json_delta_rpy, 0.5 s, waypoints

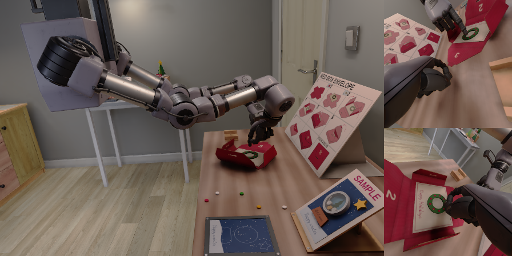R 595 -37 40, -1 -8 -100, -22 97 -8, 0, tips 33 78 95, 26 109 122, 5 40 64, -11 38 58, -27 36 55. L 657 181 13, 6 -5 -100, -31 95 -7, 0, tips 33 -78 94, 26 -110 121, 5 -40 64, -11 -37 59, -27 -36 55. Base. Camera 315 -911 456, 3 94 -33, 99 -7 -10

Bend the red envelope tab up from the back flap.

{"right": {"position": {"x": 14.3, "y": 20.7, "z": -10.6}, "rotation": {"roll": 5.8, "pitch": 1.6, "yaw": -18.4}, "thumb": {"thumb_x": -0.2, "thumb_y": 0.1, "thumb_z": 0.9}, "index": {"index_x": 0.1, "index_y": 0.3, "index_z": -0.2}, "middle": {"middle_x": 0.0, "middle_y": 0.0, "middle_z": 0.1}, "ring": {"ring_x": 0.0, "ring_y": 0.0, "ring_z": -0.1}, "little": {"little_x": 0.1, "little_y": -0.1, "little_z": 0.2}}, "left": {"position": {"x": -0.5, "y": 0.0, "z": -0.4}, "thumb": {"thumb_x": 0.6, "thumb_y": -0.4, "thumb_z": 0.1}, "index": {"index_x": 0.5, "index_y": 0.0, "index_z": 0.4}, "middle": {"middle_x": 0.0, "middle_y": -0.6, "middle_z": 0.5}, "ring": {"ring_x": 0.4, "ring_y": 0.5, "ring_z": 0.8}, "little": {"little_x": 0.3, "little_y": -0.1, "little_z": -0.1}}, "base": {"forward": 0.0, "left": -0.3, "turn_left": 0.0}}
